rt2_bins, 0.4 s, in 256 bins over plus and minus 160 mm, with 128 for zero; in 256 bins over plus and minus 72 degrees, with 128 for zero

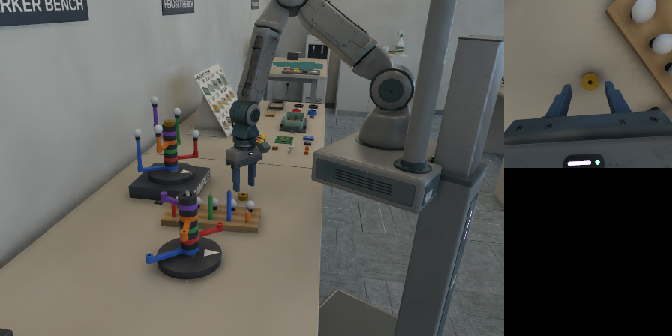R 370 266 47, -1 0 -100, 9 100 0, 53. Base. Camera -360 1142 563, 58 -72 -37, -77 -63 3

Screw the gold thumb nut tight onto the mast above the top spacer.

0 128 131 107 128 128 128 132 128 128 128
